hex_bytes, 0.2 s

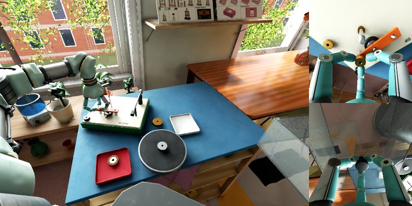R 455 231 119, 0 100 0, -91 0 41, 15, tips 0 -13 144, 14 10 144, -13 10 145. L -283 453 530, 0 100 0, 95 0 -31, 27, tips 0 22 132, 17 -11 132, -19 -9 132. Base. Head 24 38. Camera 532, 0 62 79, 100 0 0

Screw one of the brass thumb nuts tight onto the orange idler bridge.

800800800800800800B5F8008008008008008008008008008067FF7FB7FE7FF331D188007F08077FD80780A8187F5804800800800800800
